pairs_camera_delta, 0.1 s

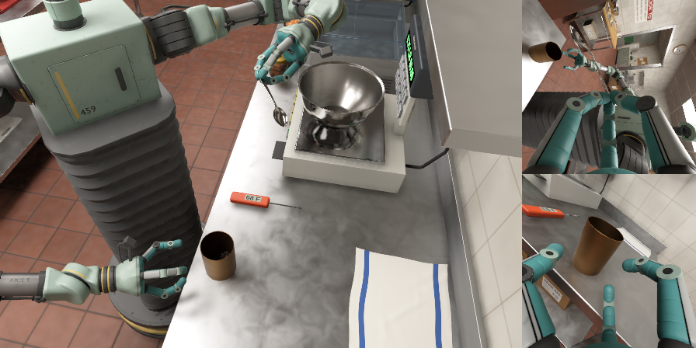R -192 233 897, 96 -6 29, 23 73 -64, 74, tips 0 -75 141, 26 15 142, -26 15 142. L 5 -218 817, -65 72 -25, 7 -27 -96, 0, tips 0 9 146, 4 -4 145, -6 -3 146. Camera 912, 0 -65 -76

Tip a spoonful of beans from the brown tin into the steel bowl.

R: position x=+1 y=+1 z=+1 rotation rx=+0.6 ry=+0.4 rz=-0.1 grip=+2 thumb thumb_x=+0 thumb_y=-1 thumb_z=+0 index index_x=+1 index_y=+0 index_z=+1 middle middle_x=-1 middle_y=+1 middle_z=+1 | L: position x=+1 y=-2 z=+0 rotation rx=+0.0 ry=-0.2 rz=+0.1 grip=+16 thumb thumb_x=+0 thumb_y=-19 thumb_z=-12 index index_x=-22 index_y=+13 index_z=-17 middle middle_x=+22 middle_y=+13 middle_z=-18
